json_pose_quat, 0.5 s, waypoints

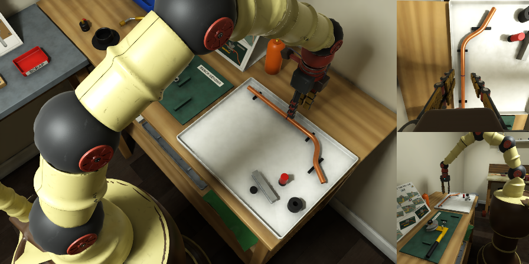R 655 -170 101, -1 1 -100, -99 14 1, 44. Camera 68 -328 943, 36 35 -86, 61 -79 -7
{"arm": {"position": [0.655, -0.170, 0.101], "rotation": [0.001, -0.654, 0.756, 0.007], "gripper": 0.044}}

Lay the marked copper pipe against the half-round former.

{"arm": {"position": [0.656, -0.221, 0.075], "rotation": [-0.002, -0.645, 0.764, 0.003]}}
